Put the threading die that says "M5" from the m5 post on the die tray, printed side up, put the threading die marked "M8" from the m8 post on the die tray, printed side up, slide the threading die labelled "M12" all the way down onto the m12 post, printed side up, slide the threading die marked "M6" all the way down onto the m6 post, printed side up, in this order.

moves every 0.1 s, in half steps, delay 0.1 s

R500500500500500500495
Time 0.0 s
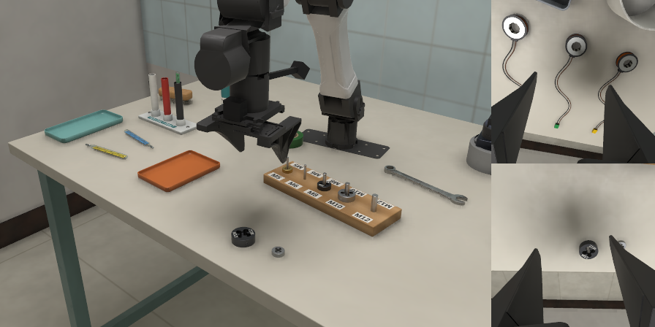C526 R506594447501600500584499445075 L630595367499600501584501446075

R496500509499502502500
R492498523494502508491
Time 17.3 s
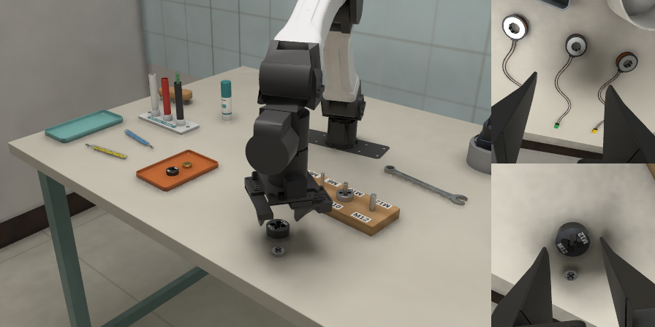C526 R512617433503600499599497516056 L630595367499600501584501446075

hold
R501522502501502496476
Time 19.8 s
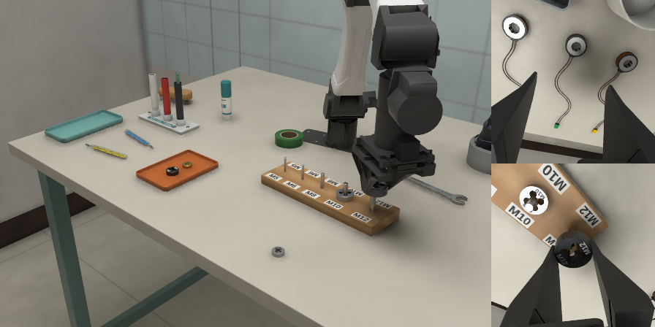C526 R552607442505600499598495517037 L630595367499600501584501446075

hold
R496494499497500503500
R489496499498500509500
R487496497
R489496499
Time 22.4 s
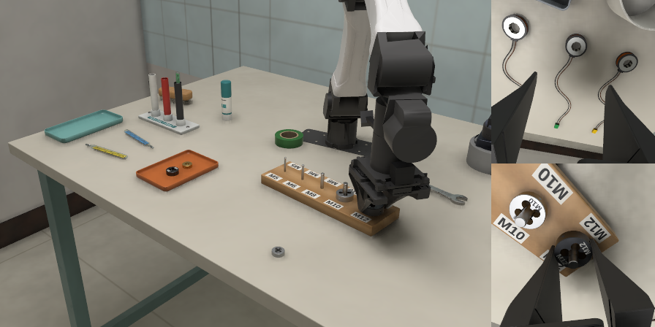C526 R551616442505600502599495516037 L630595367499600501584501446075

R498522507503500497510
R498522507503500497505
hold
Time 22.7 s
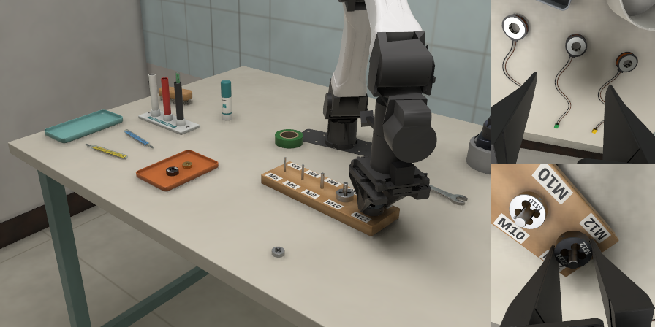C526 R551616442505600501599495516044 L630595367499600501584501446075

hold
hold
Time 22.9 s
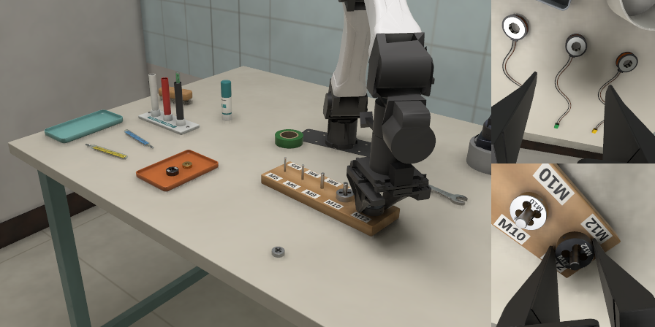C526 R551616442505600501599495516042 L630595367499600501584501446075

hold
R493486506502500499500
R488458503499498502511
R486438502499496504500
R481426499499492504509
R460432484499490502500
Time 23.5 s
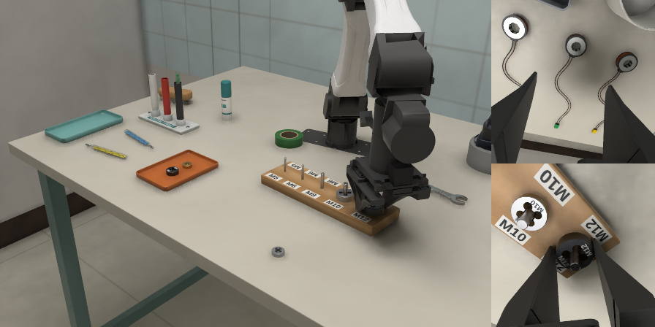C526 R551615442505600503599495516042 L630595367499600501584501446075

R435450474502488501505
R407470462504488501500
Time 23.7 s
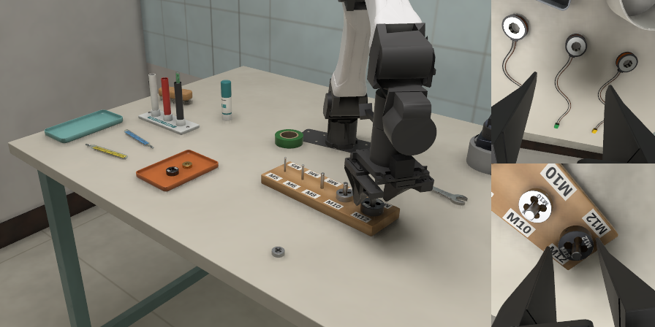C526 R550611441504600502598496518051 L630595367499600501584501446075

R384488452506488500497
R374508445509488502500
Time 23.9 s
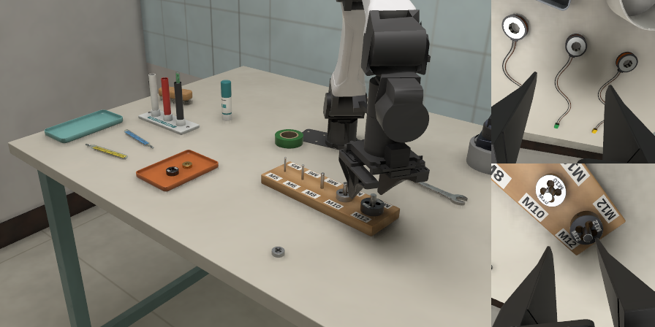C526 R546607438504600500598496519047 L630595367499600501584501446075

R369518442509486502497
R370524439504486501500
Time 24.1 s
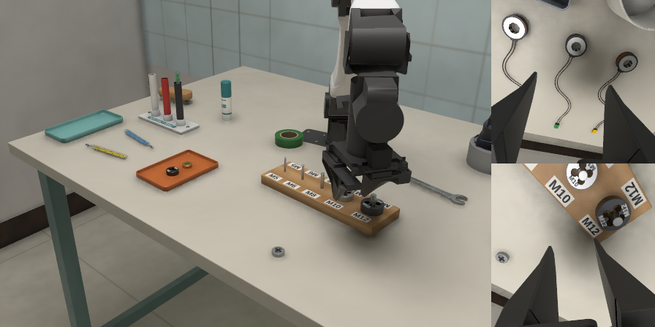C526 R538607434504600500598496519044 L630595367499600501584501446075

R374530440
R387536449
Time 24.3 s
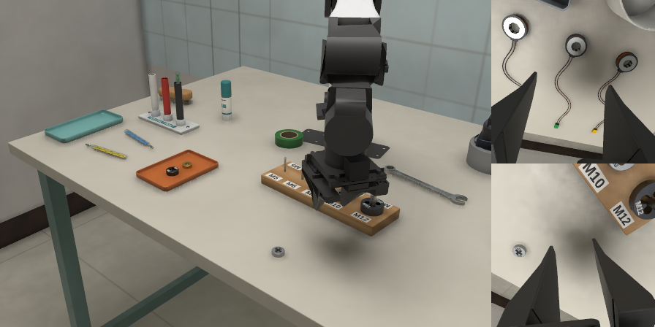C526 R529608429504600501598496520041 L630595367499600501584501446075

R402542458504490501497
R424544471
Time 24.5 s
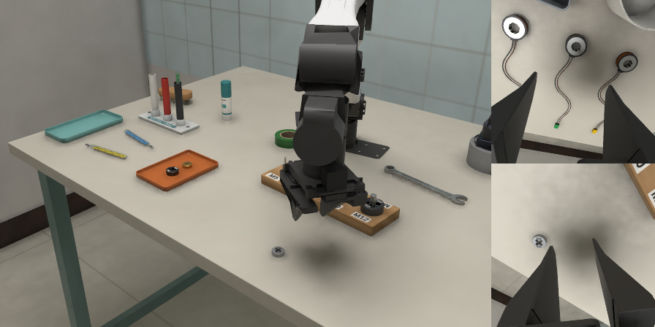C526 R521609424504600499597497523041 L630595367499600501584501446075

R443540480
R460532488
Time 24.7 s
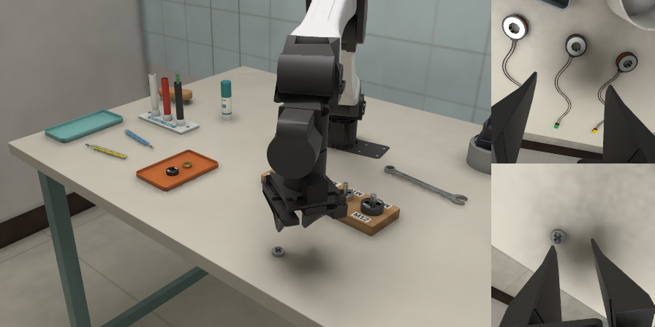C526 R515612421503600499597497522038 L630595367499600501584501446075

R473522491
hold
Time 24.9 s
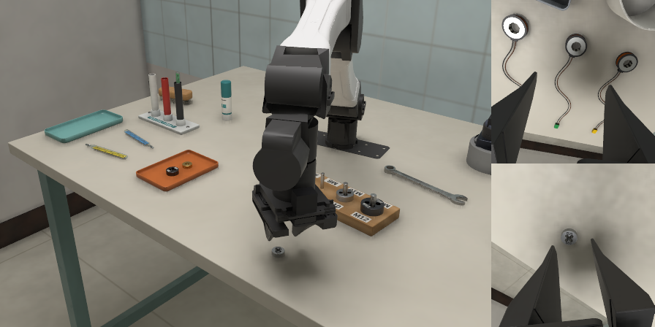C526 R512614420503600500597497523038 L630595367499600501584501446075

R487510499
R490508503502498499500
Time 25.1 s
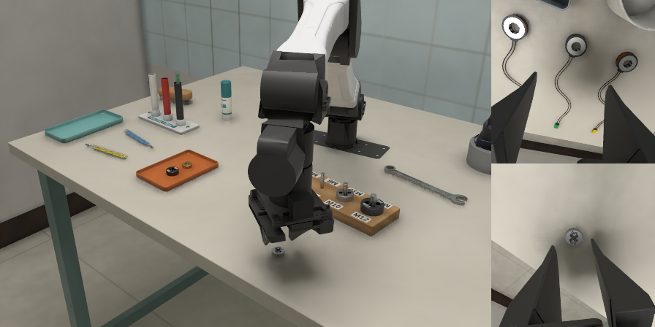C526 R511615419503600500597497524038 L630595367499600501584501446075

hold
hold
R498510499498498499500
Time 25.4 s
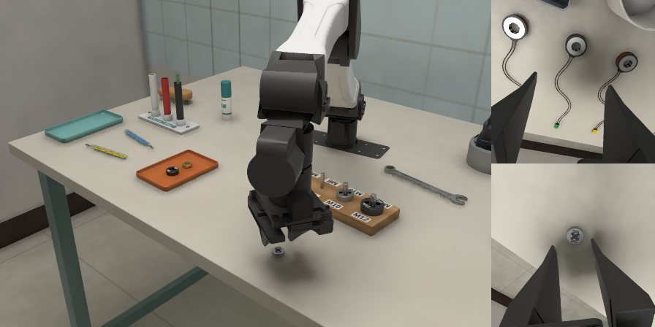C526 R510615419503600500597497525038 L630595367499600501584501446075

R502510493491498498500
R507518494
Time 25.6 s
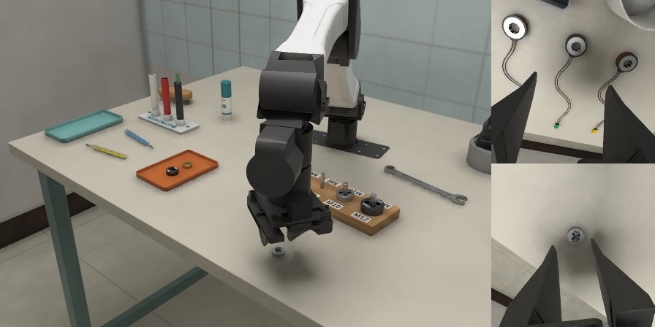C526 R510615419503600500597497525038 L630595367499600501584501446075

R508524498493498498500
R505514497
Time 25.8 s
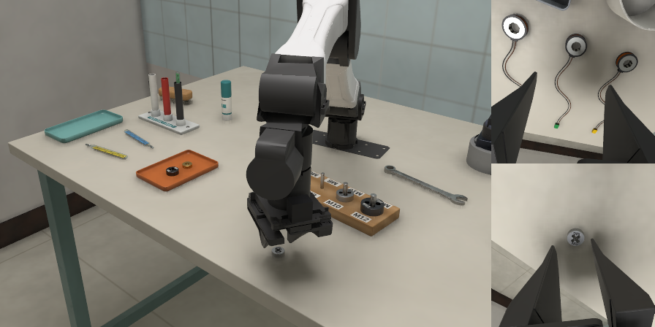C526 R511617419504600500597496525038 L630595367499600501584501446075

R501500489
hold
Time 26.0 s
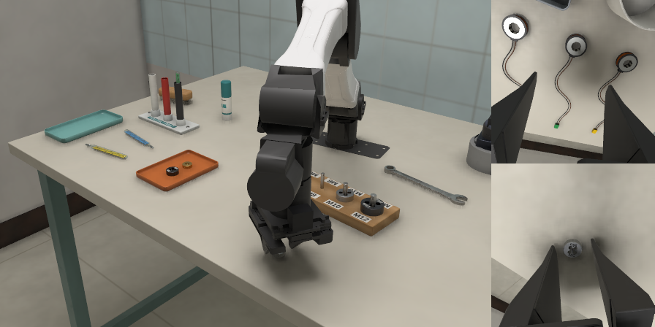C526 R511620420505600501597495525038 L630595367499600501584501446075

R496486486490498501476
R497488490
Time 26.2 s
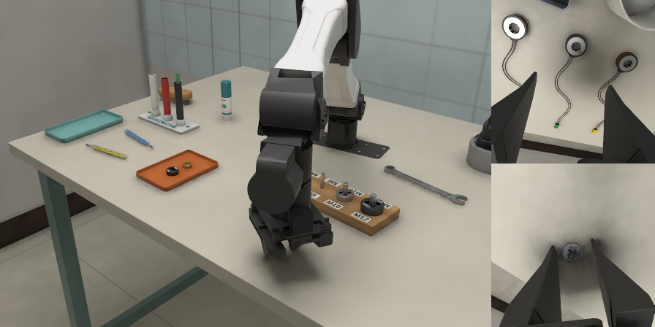C526 R511621420505600501597495525038 L630595367499600501584501446075

hold
hold
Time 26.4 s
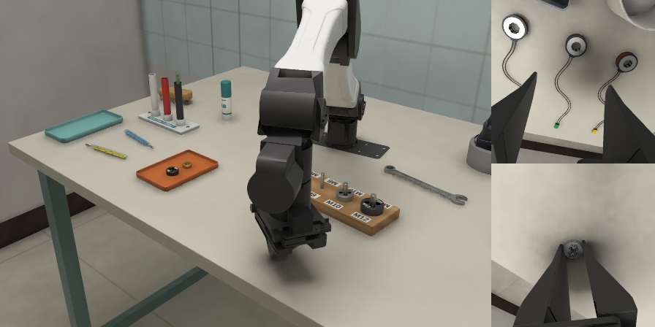C526 R511621419505600500597496525019 L630595367499600501584501446075

R500488494
R500488494494498502494
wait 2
R496460501
R494434510496498501500
R498408523494496502500
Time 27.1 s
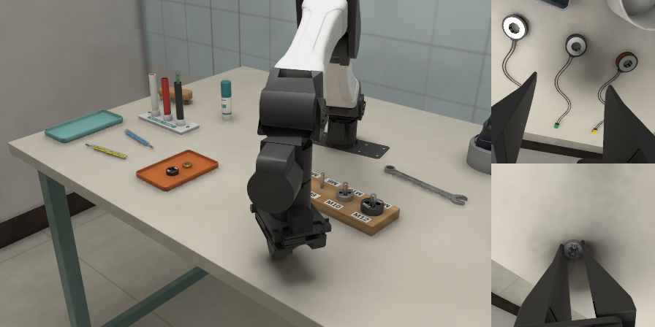C526 R511621419505600500597496525019 L630595367499600501584501446075

R504388540490494503500
R509384564486492504500
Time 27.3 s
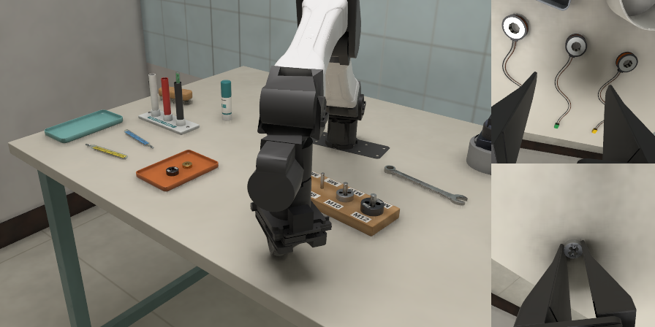C526 R511620420505600501597495525019 L630595367499600501584501446075

R516396593485490506500
R528430629490490503500
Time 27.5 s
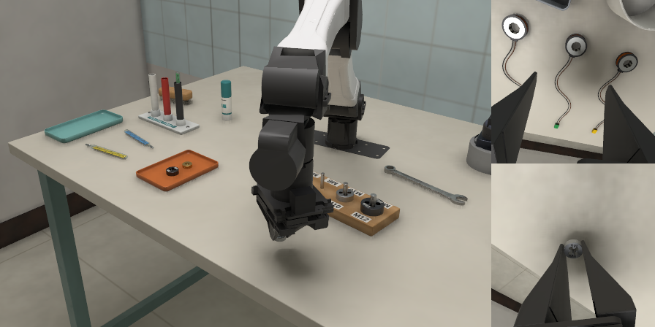C526 R512612422504600497596497526019 L630595367499600501584501446075

R535464648494490502500
R540490653496490501500
